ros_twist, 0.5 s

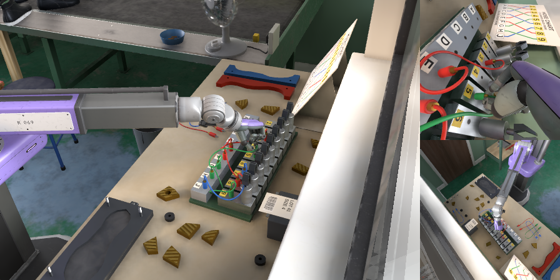R 802 392 80, 41 -11 -91, 27 96 1, 0, tips 14 41 121, 16 59 122, 7 35 78, -8 28 65, -17 31 57. Base. Camera 1142 -647 962, -34 71 -61, 92 40 -4

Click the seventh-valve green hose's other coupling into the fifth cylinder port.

twist: {linear: {x: -0.002, y: 0.002, z: 0.000}, angular: {x: 0.00, y: 0.00, z: 0.00}}
gripper: {position: 0.000}
thumb: {thumb_x: 0.000, thumb_y: 0.000, thumb_z: 0.000}
index: {index_x: 0.000, index_y: 0.000, index_z: 0.000}
middle: {middle_x: -0.001, middle_y: -0.001, middle_z: -0.010}
ring: {ring_x: 0.000, ring_y: 0.002, ring_z: -0.002}
little: {little_x: 0.000, little_y: 0.000, little_z: 0.000}
cmd_vel: {linear: {x: 0.000, y: 0.000}, angular: {z: 0.000}}
